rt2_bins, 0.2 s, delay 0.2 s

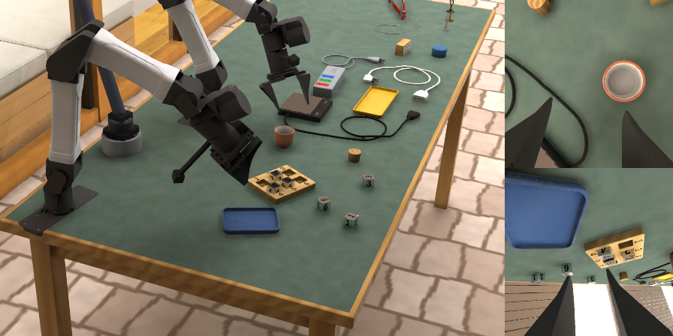R 408 -93 96, 32 59 -74, -86 50 3, 37. L 330 300 98, 42 -14 -90, -71 -67 -23, 75. Camera 1235 -1470 1047, -43 75 -50, 86 51 3

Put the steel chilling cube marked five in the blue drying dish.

0 137 150 123 134 127 138 129 128 128 128 128 128 128 0
